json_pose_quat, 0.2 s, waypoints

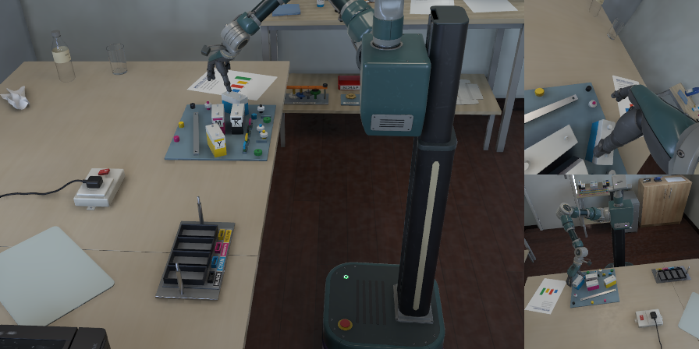R 581 -372 878, 0 0 -100, 67 -74 0, 96, tips 15 -12 123, 23 106 124, 6 106 125, -10 40 66, -21 39 59. Base. Camera 151 1432 1768, 14 -81 -57, -99 -13 -5
{"arm": {"position": [0.581, -0.372, 0.878], "rotation": [0.001, -0.933, -0.361, 0.001], "gripper": 0.096, "thumb": [0.015, -0.012, 0.123], "index": [0.023, 0.106, 0.124], "middle": [0.006, 0.106, 0.125], "ring": [-0.010, 0.040, 0.066], "little": [-0.021, 0.039, 0.059]}, "base": [0.000, 0.000, 0.000]}

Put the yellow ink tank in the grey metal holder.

{"arm": {"middle": [0.005, 0.106, 0.125]}, "base": [0.008, 0.061, -0.046]}
